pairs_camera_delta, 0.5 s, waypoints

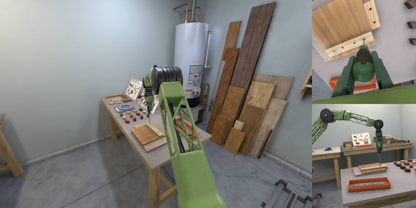R -60 50 1101, 0 93 38, -44 -34 83, 33. Base. Camera 670, 0 -92 -38

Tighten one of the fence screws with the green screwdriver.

position x=+0 y=+1 z=+0 rotation rx=+0.3 ry=+40.4 rz=+16.6 grip=-10 | base forward=+0 left=+0 turn_left=+0.0
